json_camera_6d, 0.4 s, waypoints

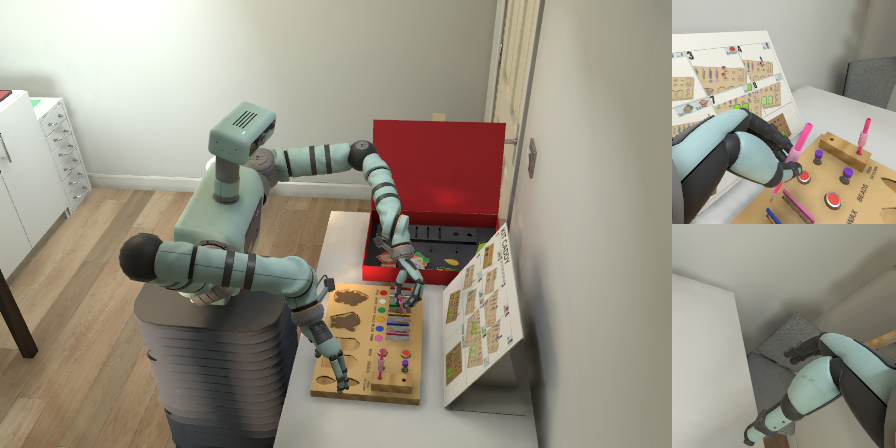R -11 290 1241, 4 81 59, 53 49 -70, 81, tips 13 -10 103, 18 89 104, 3 90 105. L 171 201 1597, -35 93 -2, -83 -30 47, 8, tips 12 -29 104, 18 -50 105, 3 -50 106. Base. Camera 1266, -4 -81 -59
{"right": {"position": [-0.011, 0.290, 1.241], "rotation": [0.849, -0.339, 0.405, 0.526, 0.487, -0.697], "gripper": 0.081, "thumb": [0.013, -0.010, 0.103], "index": [0.018, 0.089, 0.104], "middle": [0.003, 0.090, 0.105]}, "left": {"position": [0.171, 0.201, 1.597], "rotation": [-0.429, -0.185, -0.884, -0.830, -0.304, 0.467], "gripper": 0.008, "thumb": [0.012, -0.029, 0.104], "index": [0.018, -0.050, 0.105], "middle": [0.003, -0.050, 0.106]}, "base": [0.000, 0.000, 0.000]}

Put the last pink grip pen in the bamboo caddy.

{"right": {"position": [-0.011, 0.290, 1.241], "rotation": [0.849, -0.339, 0.405, 0.527, 0.487, -0.697], "gripper": 0.081, "thumb": [0.013, -0.010, 0.103], "index": [0.018, 0.089, 0.104], "middle": [0.003, 0.090, 0.105]}, "left": {"position": [0.163, 0.268, 1.502], "rotation": [-0.166, -0.444, -0.881, -0.963, -0.119, 0.242], "gripper": 0.000, "thumb": [0.012, -0.035, 0.102], "index": [0.017, -0.047, 0.105], "middle": [0.003, -0.047, 0.105]}, "base": [0.000, 0.000, 0.000]}
